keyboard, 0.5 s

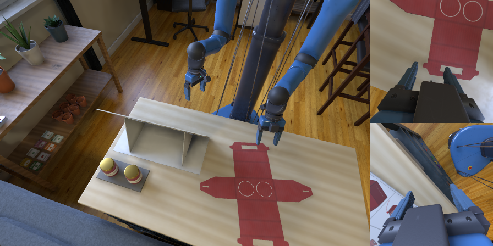R 38 745 696, 0 99 -15, 72 10 69, 94. L 354 800 444, -2 91 -42, -100 1 7, 67. Base. Camera 847, -2 82 57, 100 2 0

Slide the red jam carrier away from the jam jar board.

L> a2 f6 s2
